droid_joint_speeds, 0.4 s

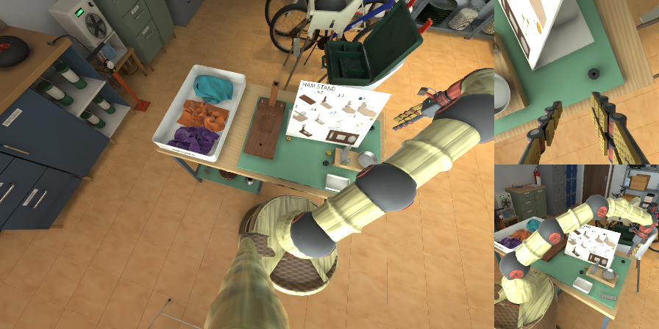R joints 46 50 7 56 8 70 70, 598 -529 973, 7 13 -99, 87 -49 0, 46. Torso joints 213. Base. Camera 33 188 1679, 36 4 -93, 9 -100 0

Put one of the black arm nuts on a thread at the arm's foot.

[-0.13, 0.38, -0.01, -0.29, 0.03, -0.09, 0.14, 0.65, 0.000, 0.000, 0.000, 0.000]
